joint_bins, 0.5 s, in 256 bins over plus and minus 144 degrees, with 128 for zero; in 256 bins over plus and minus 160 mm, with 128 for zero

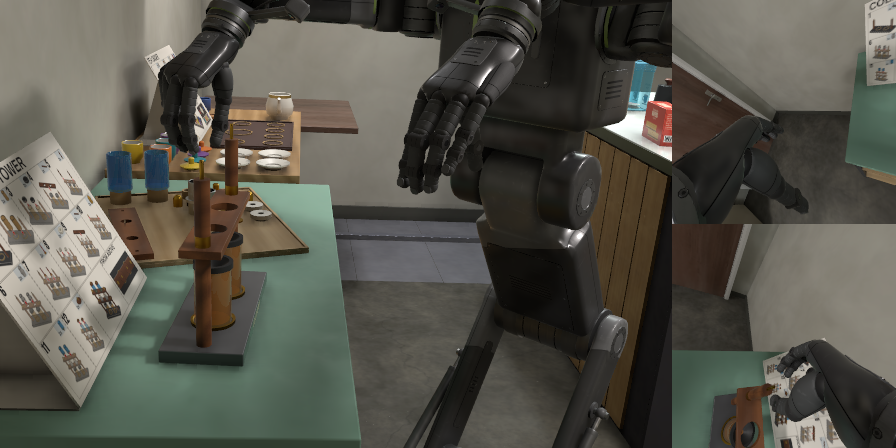R joints 91 39 -86 95 64 -69 50, 566 -145 321, 0 0 -100, 99 16 0, 34, tips 15 22 124, 24 72 125, 6 71 126, -10 41 66, -22 39 59. L joints 114 49 -110 109 70 -65 67, 512 200 344, 0 0 -100, -100 0 0, 96, tips 15 12 123, 21 -106 124, 4 -106 125, -13 -107 122, -28 -104 102. Torso joints 384. Base. Camera 1140 632 528, -70 -65 -31, -69 72 4

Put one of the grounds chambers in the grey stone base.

124 128 127 128 124 131 129 72 128 130 128 128 126 128 128 126 128 128 128 128 128 128 128 128 128 128 128 128 128 128 255 128 128 128 128 128 128 128 128 128 128 128 128 128 128 128 128 128 128 128
